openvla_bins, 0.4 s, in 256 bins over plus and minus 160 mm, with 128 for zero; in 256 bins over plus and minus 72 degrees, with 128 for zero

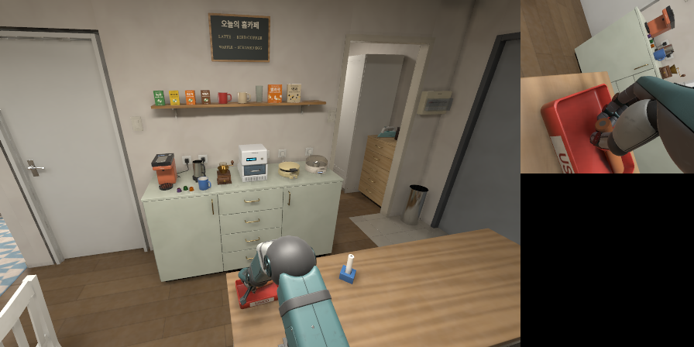R -37 474 952, 24 80 55, -62 -31 72, 17, tips 16 29 124, 21 60 126, 4 63 125. Base. Camera 856, 0 -92 -39

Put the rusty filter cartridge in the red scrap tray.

128 141 133 128 127 128 6 128 128 128 128 128 128 128 128 128 128 128 128
